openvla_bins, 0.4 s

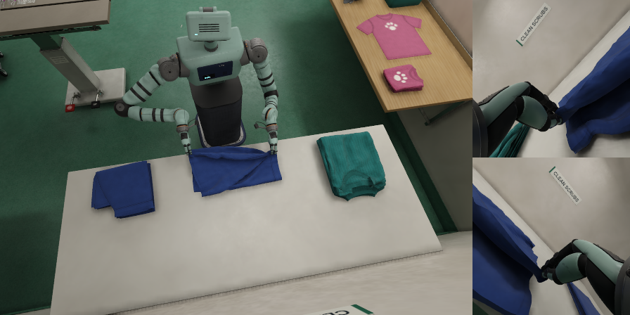R -250 -24 1175, 10 81 57, 15 56 -82, 0, tips 13 34 104, 18 40 105, 4 39 105. L 198 -27 1186, 10 81 57, -15 -56 82, 1, tips 12 -28 105, 18 -41 105, 3 -41 106. Base. Camera 1147, 0 -37 -93

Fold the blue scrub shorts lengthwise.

125 115 143 118 131 126 0 128 128 128 128 128 128 128 128 128 125 121 139 119 129 127 0 128 128 128 128 128 128 128 128 128 128 128 128
